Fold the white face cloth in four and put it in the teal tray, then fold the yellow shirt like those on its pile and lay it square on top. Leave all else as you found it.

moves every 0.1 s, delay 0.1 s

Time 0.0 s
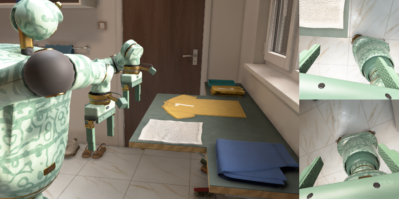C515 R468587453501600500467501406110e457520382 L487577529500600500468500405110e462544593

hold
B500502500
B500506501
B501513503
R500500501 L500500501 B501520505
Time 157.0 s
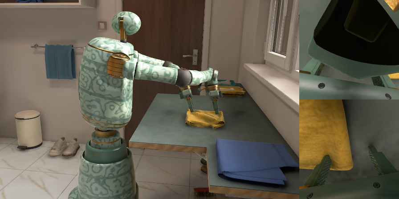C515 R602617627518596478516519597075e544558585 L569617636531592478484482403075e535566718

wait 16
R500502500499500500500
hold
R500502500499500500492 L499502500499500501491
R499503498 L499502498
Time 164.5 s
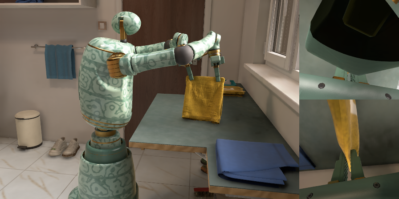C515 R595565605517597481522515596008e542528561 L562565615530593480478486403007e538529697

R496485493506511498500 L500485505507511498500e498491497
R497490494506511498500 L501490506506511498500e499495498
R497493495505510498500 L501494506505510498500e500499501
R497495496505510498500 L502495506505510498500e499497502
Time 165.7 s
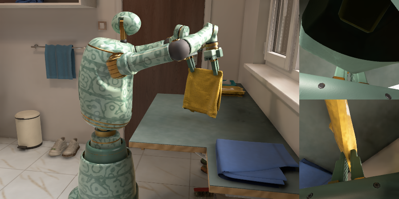C515 R591557599523597494564490576008e535522548 L565557624532594486436511424007e537526700

R495497499503512497500 L505498509503512497500
R495498500503512497500 L506498510503512497500
R495498500503513497500 L506497510503513497500
R495498500502513497500 L507498510502513497500
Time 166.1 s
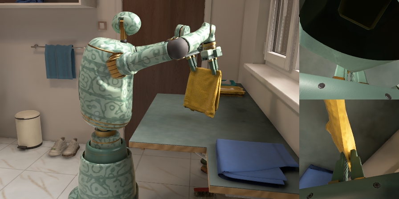C515 R589556599526596494576483563008e534520546 L568556628534593484424517437007e538528703

R495498501501513497500 L507498510502512497500e502515508
R495498503501513497500 L507499510502512497500e502516507
R495498503502512497500 L507498509502512498500e501512508
R495499503501511498500 L507498509501511498500e500508509
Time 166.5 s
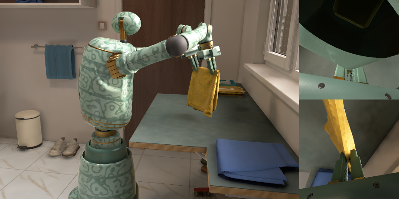C515 R587555600529595491586479547008e532517546 L571556632534592480415522452007e539534707

R496499502501510498500 L507499508501511498500e500509508
R496499503501509498500 L506499507500509498500
R496499503501508499500 L505500506500508499500
R497499502500507499500 L504499505501507499500
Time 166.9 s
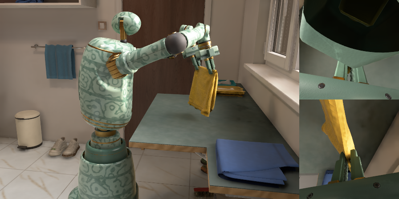C515 R586555601530595489591475534008e532515546 L574555635533591476409524465007e539538710

R497499502500506499500 L503499505501506499500
R497499502500505499500 L503499504500505499500
R498499502500504500500 L502499503500504499500
hold
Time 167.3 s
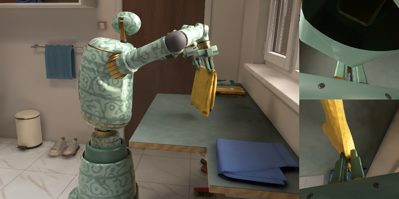C515 R585555602530594486593474527008e532513548 L576555637532591474407525473007e539540711

hold
hold
hold
hold
hold
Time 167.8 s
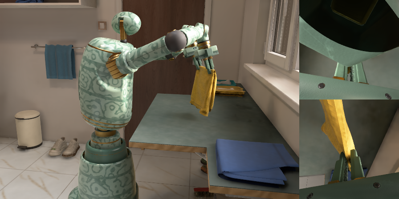C515 R585555602529595486593475526008e532512548 L576555637532591474407526474007e539540712

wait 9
R499497500500501499500 L499497500e499495501
R498490500e497491501 L499491500e495478506
R497481500e494483502 L498482500e490462509
R497474500e493477503 L497474501e488456507
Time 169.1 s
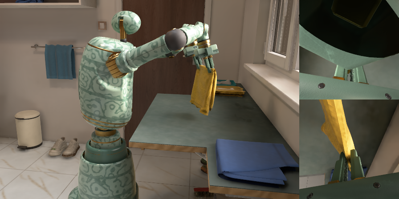C515 R585552602530594486593474526008e531511548 L576553637532591474407526474007e538537712

R498471500e493476504 L497471501e488458504
R500476500e494479504 L499475500e489466502
R500479500e495481503 L500478500e491470500
R500483500e496484502 L500483500e492476500
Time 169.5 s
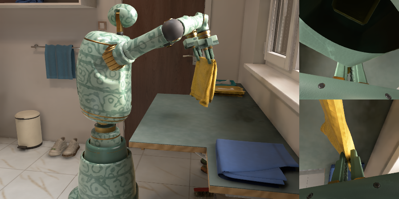C515 R584542602530594486593474526008e528501550 L576542637533591474407526474007e533519714

R500481500e497483503 L500482500e492476500
R500485501e497485502 L500485500e493478499
R501493501 L501492500e495484500
L501499500
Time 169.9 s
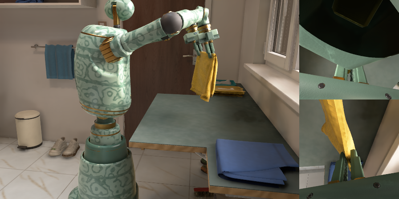C515 R584535602530594486593474526008e527494551 L576535637532591474407526474007e530508714

hold
hold
hold
hold
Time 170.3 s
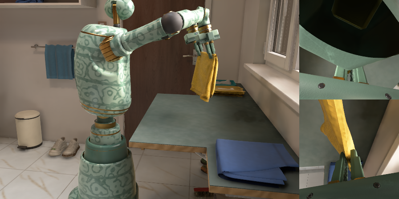C515 R585535602530594486593474526008e527494552 L576535637532591474407526474007e529507714

R499499499500500500500
hold
R499499500 B500502499
B501507498
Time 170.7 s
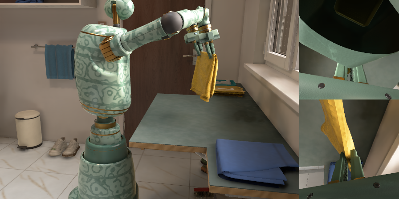C515 R585535602530594486593474526008e527494551 L576535637532591474407526474007e529507714

B502515497
B502522495
B502529494
B503535492
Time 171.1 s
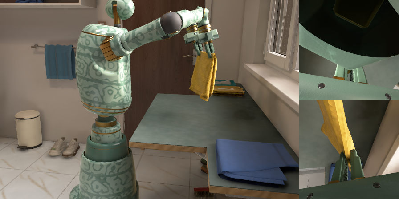C515 R585535607530594485593474525008e527494556 L577535642532591473407526475007e530507719

B505541491
B505547489
B506553488
B506557487
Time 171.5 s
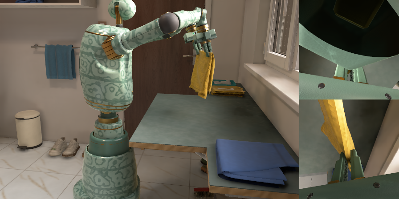C515 R585535621529594485594474522008e525494571 L578535657531591473406526478007e533507733

B507561487
B507564486
B507567485
B507571484
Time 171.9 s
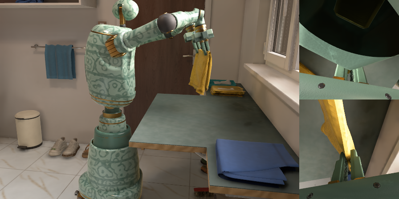C515 R586535642529594483595474518008e524494593 L580535677530591471405526482007e539507755

B508572484
B508572484
B508571484
B508571484
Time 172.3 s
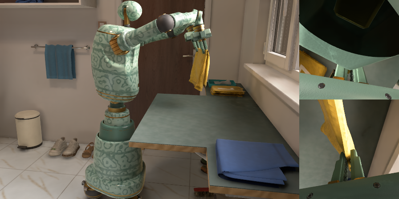C515 R588535666528594482596474514008e524494619 L584535702529591470404526486007e546507780

B508571484
B508569484
B507566485
B507563486
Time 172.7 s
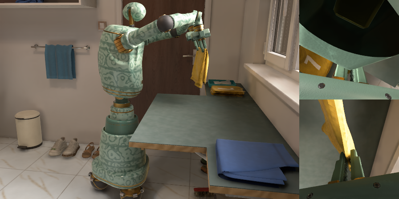C515 R591535688527594481596474509008e525494645 L589535724527591468404526491007e555507805

B506559487
B506553488
B505548489
B504543490
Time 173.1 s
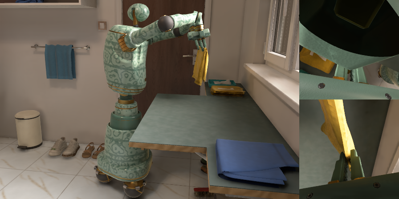C515 R594535707526594480596474506008e527494667 L593535742526591467404526494007e563507825

B504537492
B503531494
B502524495
B502517496
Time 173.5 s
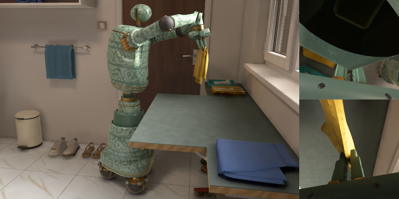C515 R597535718526594479597474504008e529494681 L597535754525591467403526497007e568507838

B501510498
hold
B502502499
B505504497
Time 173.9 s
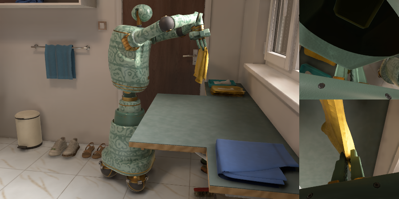C515 R597535721526594479597474503008e529494685 L597535757525591467403526497007e570507842

B508508496
B511512495
B513514493
B515516492
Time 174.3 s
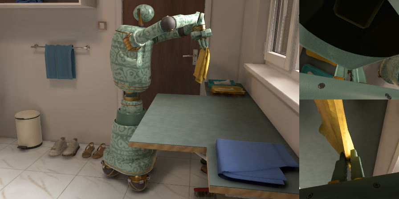C515 R601535722526594479597474502008e532494687 L601535758525591466403526498007e574507843

B518519491
B520521490
B522523489
B523524489
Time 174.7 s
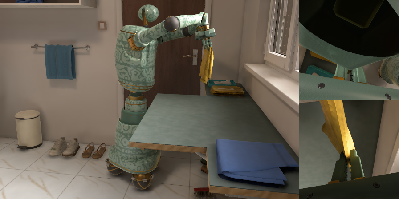C515 R608535724525594478597474499008e537494691 L609535760524591466403526501007e584507847

B523524488
B523524488
B523525488
B523525488
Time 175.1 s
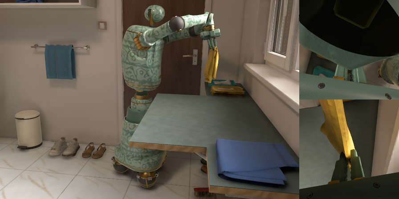C515 R617535728524594477597474496008e545494697 L620535764523591465403526504007e597507851

B523524488
B523523489
B521521490
B518519491
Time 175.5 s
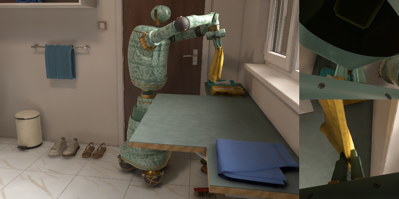C515 R626535731523594476596474492008e554494702 L630535766521591464404526508007e611507854

B516517492
B514516493
B512513494
B510510495
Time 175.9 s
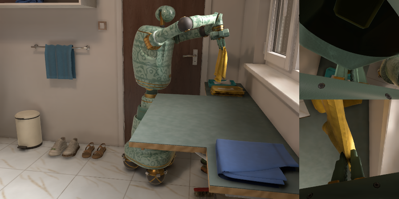C515 R633535733523594476596474490008e560494706 L638535768521591464404526510007e621507857

B507507497
hold
hold
hold
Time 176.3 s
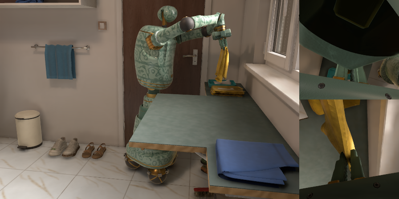C515 R635535733522594476596474489008e563494708 L640535769520591463404526511007e625507858

hold
hold
hold
hold
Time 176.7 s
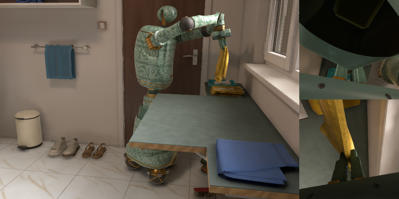C515 R635535733523594476596474490008e563494707 L640535769520591464404526511007e625507858

hold
hold
hold
hold
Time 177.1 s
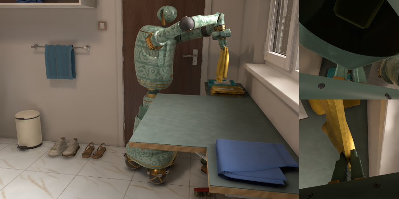C515 R635535733523594476596474490008e563494707 L640535769520591464404526511007e625507858

hold
hold
hold
hold
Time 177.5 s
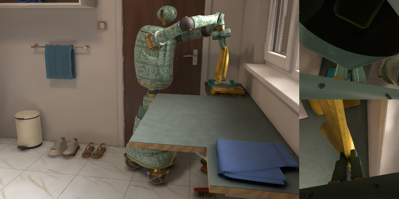C515 R635535733523594476596474490008e563494707 L640535769520591464404526511007e625507858

hold
hold
hold
hold
hold
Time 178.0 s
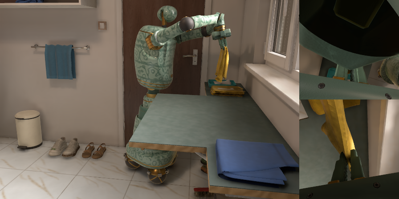C515 R635535733523594476596474490008e563494707 L640535769520591464404526511007e625507858

hold
hold
hold
hold
hold
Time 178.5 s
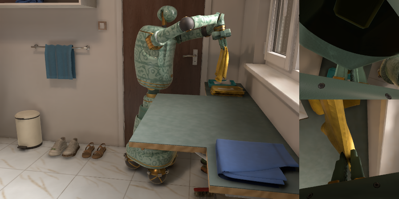C515 R635535733523594476596474490008e563494707 L640535769520591464404526511007e625507858

hold
R500500501500500498500 L499500502500500498500
R501501501500500496500 L498501503500500497500
R501503502499501495500 L498502503499501495500
R501503503499501493500 L500503504499501493500
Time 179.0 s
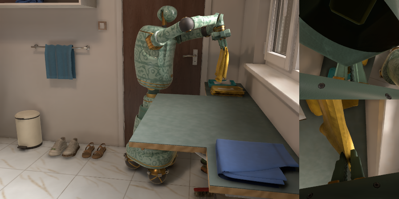C515 R635536733526593476595471490008e562494707 L640536769523590463405529510007e625507858

R501504504499501491500 L501505505499501491500
R500505505499500489500 L501505505499500489500
R500506506499500488500 L501506506499500488500
R501507506499501487500 L501506507499501487500
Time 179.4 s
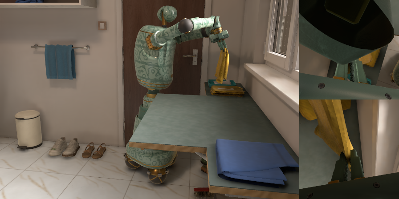C515 R636538735538589474590458490008e560496704 L640538771535585462410542510007e626508861

R501507506498501486500 L501507507498501486500
R501507507498500486500 L502507507498501486500
R501507507498500486500 L501507507499501486500
R501507506499501486500 L502507507499500486500
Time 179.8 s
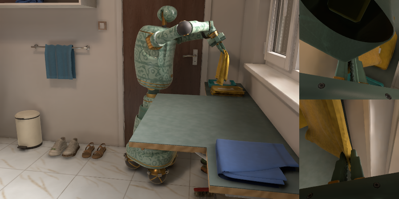C515 R637541738555579471580441491008e558500700 L641541774551576459420559510007e627511866

R501507506499500486500 L502507507498500486500
R501507507498500486500 L501507507498500486500
R501507507498500486500 L501507507498500486500
R501507506498501486500 L502507507498501486500
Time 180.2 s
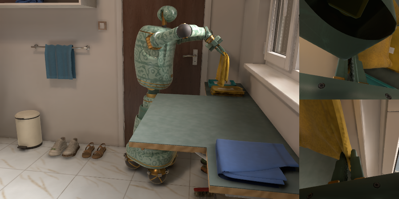C515 R637544741569565469566426492007e558504698 L642544777565563457434574508007e627514869

R501507506498501486500 L502507507499501486500
R501507507498500486500 L502507507499500486500
R501507507498500486500 L501507506498500486500
R501507506498500486500 L501507506498500486500
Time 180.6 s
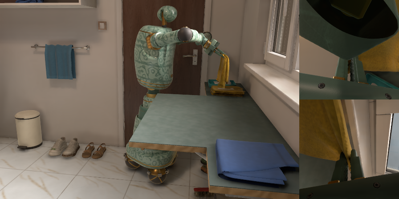C515 R638547743581549467550414494007e560510698 L643547780576547456450586507007e628519871

R500506506498500487500 L501506506498500487500
R500505506498500488500 L501505506498501489500
R501504504499501490500 L501504505498501490500
R501504504499501492500 L501504504499500491500
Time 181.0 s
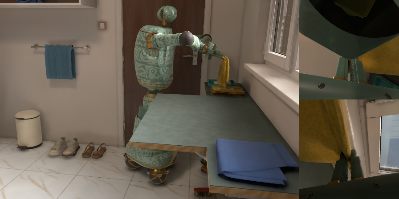C515 R638550746588533466534406496007e562516699 L644550782582532454466594505007e628524872

R500503503499500494500 L501503503499500494500
R499502502499500495500 L500502502499500496500
hold
hold
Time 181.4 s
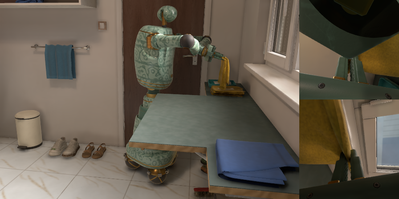C515 R638552747590526465526404497007e564520700 L644552783585525453474596504007e628527873

L500499501500500499500
hold
R500499500500500499500
L499499500
hold
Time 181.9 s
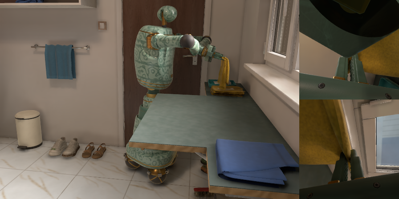C515 R639551747590525465526403497007e564521700 L644551783585524453475597504007e628528873

hold
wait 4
R514480499 L514479499
R533464497e504473507 L533463497
R564471492e513478516 L564471491
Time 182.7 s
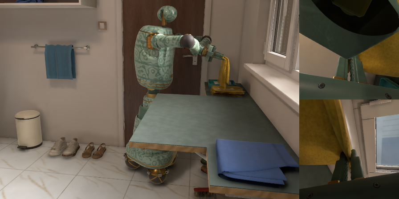C515 R641549747590525465526403497007e564519701 L646549783585524453475597504007e628526874

R587491488e524493527 L587491486e499485502
R562517490 L563516491
R508540498 L508540500
R476571503e499541496 L476571504e500546498
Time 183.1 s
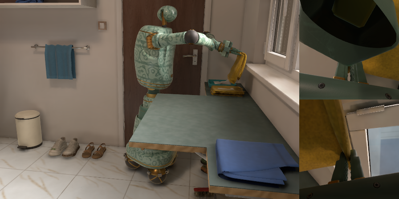C515 R669545742590526465526404497007e572515709 L674544779585525454474597504007e628519875

R477599502e502557503 L478599504e496560492
R475595504e498556504 L476595504e492559492
R460569507e489546496 L460569507e489551496
R447537508e483532491 L447538509e488539500
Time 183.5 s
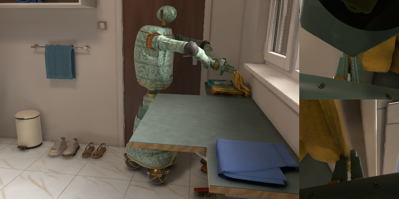C515 R660580744590526465526404497007e572535709 L665580780585525453474597504007e626541873

R446528508e483528491 L446528509e488534500
R467518505 L466518506
R488509502 L488509502
hold
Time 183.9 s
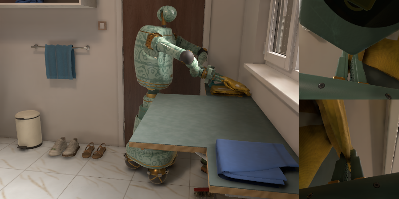C515 R640593747591525466526403497007e565547706 L645593783585524453475597504007e622555873

hold
hold
L500499501
hold
hold
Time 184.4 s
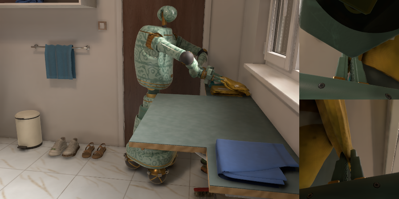C515 R640593747590525465526403497007e565548706 L645593783585524453475597504007e622556873

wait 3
R498500500 L498500501
R496501501 L496501501
R494502501500500500500 L494502502
R493502502 L493503502500500501500
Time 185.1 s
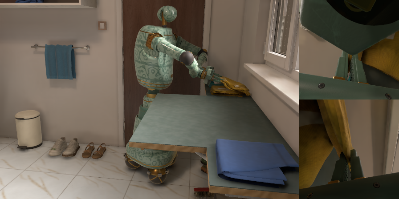C515 R639594747590525465526403497007e565548706 L645593784585524453475597504007e621556873

R491504503 L492504503
R490505503500500501500 L491505503
R491505502 L491506503
R491506502500501500500 L491506503500501500500
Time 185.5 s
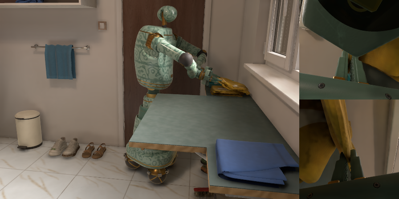C515 R636596748590526465527404497007e564550706 L642595785585525453474596504007e620558874

R491507502500501500500 L492507503500501501500
R492507503 L493507503
R493508502500501501500 L493508502
R493509501 L493509502
